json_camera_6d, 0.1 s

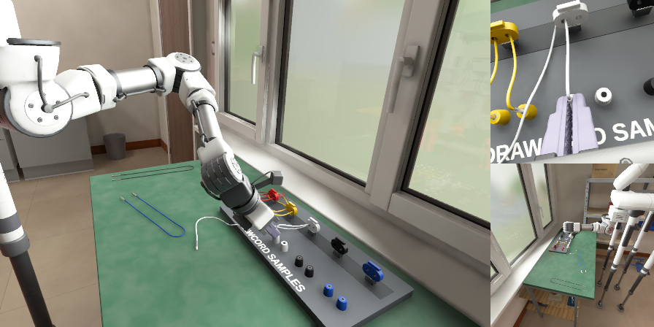R 67 163 675, 51 64 58, 48 34 -81, 4. Base. Camera 452, 3 -93 -37
{"arm": {"position": [0.067, 0.163, 0.675], "rotation": [0.714, -0.687, 0.134, 0.482, 0.344, -0.806], "gripper": 0.004}, "base": [0.000, 0.000, 0.000]}

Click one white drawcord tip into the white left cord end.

{"arm": {"position": [0.067, 0.163, 0.675], "rotation": [0.717, -0.683, 0.140, 0.482, 0.340, -0.807], "gripper": 0.016}, "base": [0.000, 0.000, 0.000]}
